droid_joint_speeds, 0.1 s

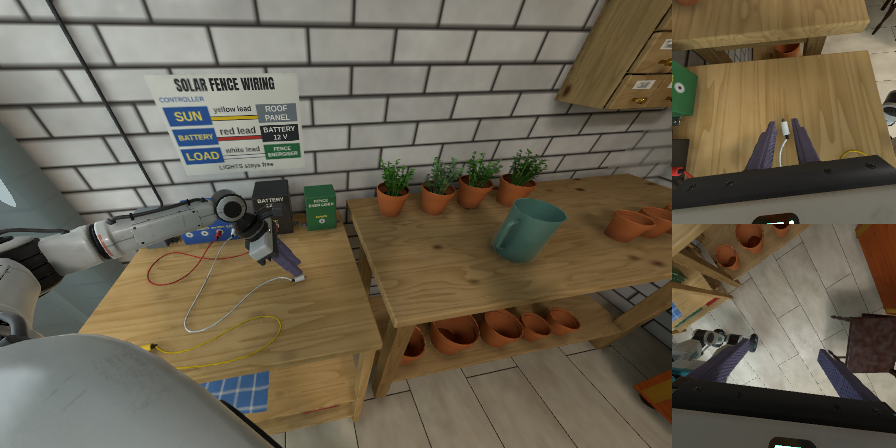R joints 115 -12 81 100 64 99 89, 340 -489 1122, 0 0 -100, 0 -100 0, 128. L joints 18 74 -26 106 85 -62 -27, 464 358 862, 32 -33 -89, -71 -70 0, 29. Torso joints 371. Base. Head 30 38. Camera 145 43 1353, 69 39 -61, 50 -87 0

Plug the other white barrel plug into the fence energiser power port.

[0.00, 0.00, 0.00, 0.00, 0.00, 0.00, 0.00, 0.00, -0.10, -0.01, -0.04, 0.02, -0.14, 0.16, 0.20, 0.77, 0.000, 0.000, 0.000, 0.00, 0.00, 0.00]
